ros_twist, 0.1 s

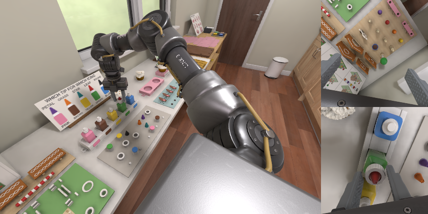R 625 -379 105, 0 0 -100, -78 -62 0, 40. L 421 321 332, 0 0 -100, -72 69 1, 110. Base. Camera 101 -66 553, 45 -59 -67, -79 -61 0

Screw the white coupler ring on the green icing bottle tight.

right_twist: {linear: {x: -0.003, y: -0.002, z: -0.001}, angular: {x: 0.00, y: 0.00, z: 2.20}}
right_gripper: {position: 0.040}
left_twist: {linear: {x: 0.000, y: 0.000, z: 0.000}, angular: {x: 0.00, y: 0.00, z: 0.00}}
left_gripper: {position: 0.110}
cmd_vel: {linear: {x: 0.000, y: 0.000}, angular: {z: 0.00}}
